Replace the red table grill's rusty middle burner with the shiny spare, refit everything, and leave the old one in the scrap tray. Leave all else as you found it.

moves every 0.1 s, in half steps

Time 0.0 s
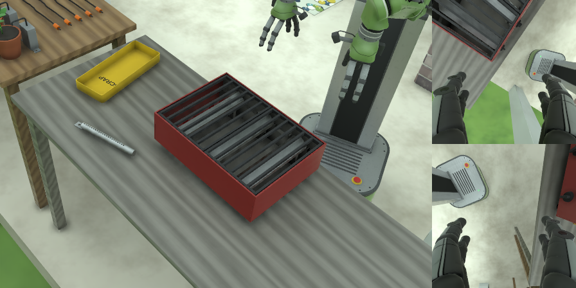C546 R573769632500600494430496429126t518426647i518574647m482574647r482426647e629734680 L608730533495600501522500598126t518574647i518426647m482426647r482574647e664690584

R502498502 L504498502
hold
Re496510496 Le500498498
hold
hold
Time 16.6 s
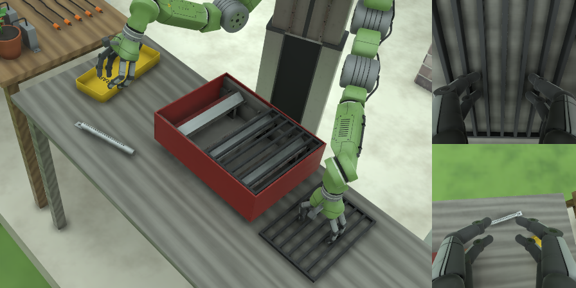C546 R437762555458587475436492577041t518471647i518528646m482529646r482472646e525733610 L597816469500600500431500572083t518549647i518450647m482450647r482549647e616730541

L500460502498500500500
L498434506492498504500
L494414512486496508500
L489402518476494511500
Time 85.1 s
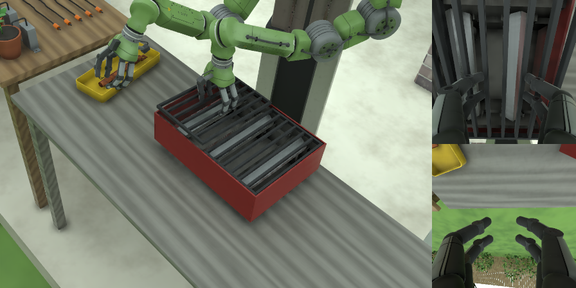C546 R436762555456586473564509424042t519471646i518529646m482529646r482472646e523741608 L518775550497600497430500572067t519542646i518459647m482459646r482542646e594726570

L504490500
hold
L504490502
hold
hold
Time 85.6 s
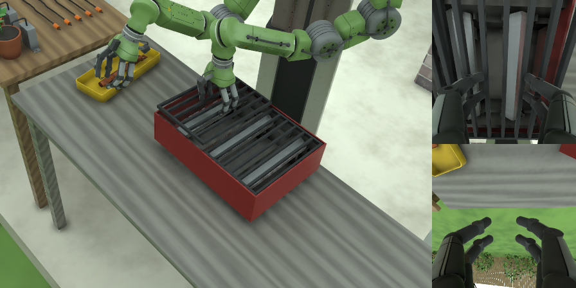C546 R436762555456586473564509424042t519471646i518529646m482529646r482472646e523741608 L518775550497600497430500572067t519542646i518459647m482459646r482542646e594726570

L502502502
L504514500
L506512502
L508500504
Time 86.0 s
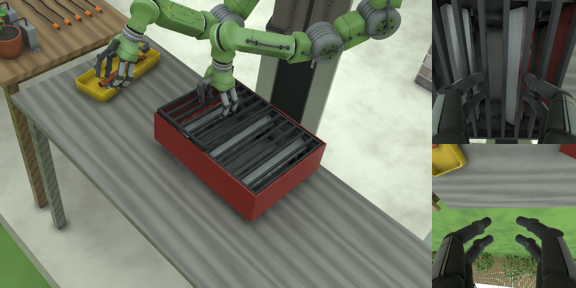C546 R436762555456586473564509424042t519471646i518529646m482529646r482472646e523741608 L518778550497600497430500572067t519542646i518459647m482459646r482542646e594727570

L506502506502502498500
L504508504504500494500
L502508500504500494500
L500512500t500473495i500540488m500541488r500459489
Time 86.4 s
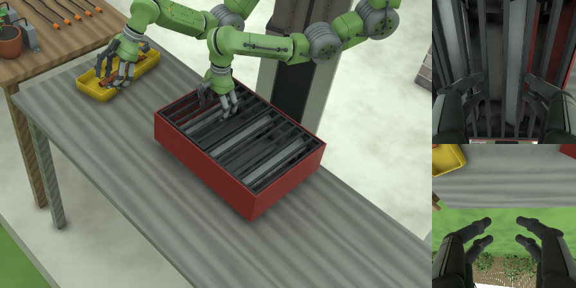C546 R436762555456586473564509424042t519471646i518529646m482529646r482472646e523741608 L519781550500600499431501572067t518542646i518459647m482459646r482542646e593727570

L500506500t500491499i500515498m500515498r500485498
Lt500501500i500500501m500500501r500501500
Lt500501500i500499500m500499500r500501500
Lt500501500i500499500m500499500r500501500
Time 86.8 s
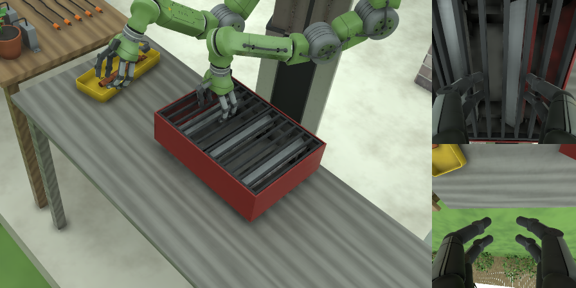C546 R436762555456586473564509424042t519471646i518529646m482529646r482472646e523741608 L518782550500600499431501572072t518545646i518457647m482457647r482545646e593727570

Lt500502500i500498500m500498500r500501500
Lt500505500i500494500m500494500r500505500
Lt500506500i500493500m500493500r500506500
Lt500503501i500495500m500495500r500504501
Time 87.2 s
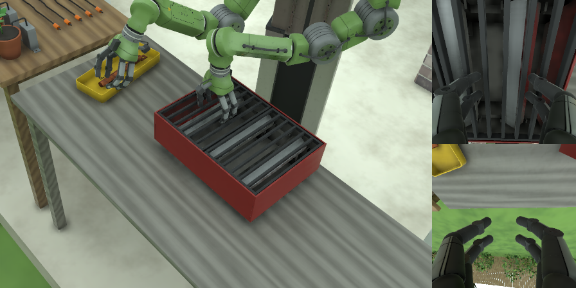C546 R436762555456586473564509424042t519471646i518529646m482529646r482472646e523741608 L518782550500600499431501572083t518550646i518451647m482451647r482549646e593728570

Li500498500m500498500r500501501
Lt500499500r500499500
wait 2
L504482500
L506462500500500502500
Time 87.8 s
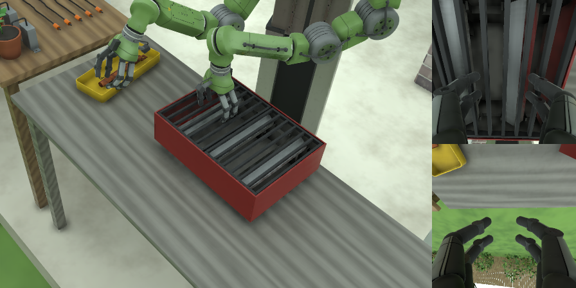C546 R436762555456586473564509424042t519471646i518529646m482529646r482472646e523741608 L518781550500600499431501572083t518549646i518450647m482450647r482549647e593727570

L512442500498500504500r500501500
L522432499498502508500
L538442497493504518500
L552454494487506528500
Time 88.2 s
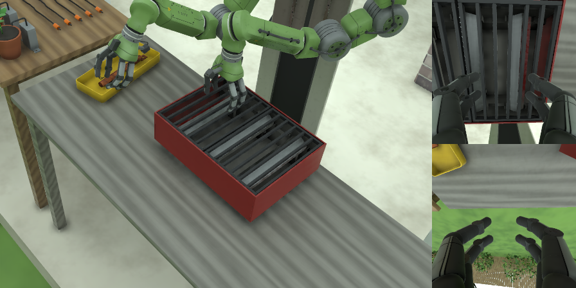C546 R436763555456586473564509424042t519471646i518529646m482529646r482472646e523741608 L524767549490599496432496574083t518549646i518450647m482450647r482549647e600725571

L564462494485506532500
L568464492485506532500
L566468492487506532500
L562470492487506532500e609510534
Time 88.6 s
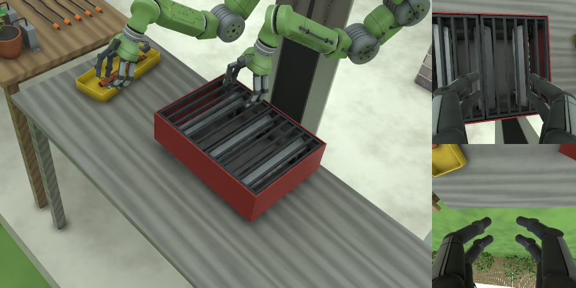C546 R437762555456586473564509424042t519471646i518529646m482529646r482472646e523741608 L537759547465593486438488578083t518549646i518450647m482450647r482550647e623731577

L550474494489506526500
L536482495491504518500
L520492499
L510498500498500502500
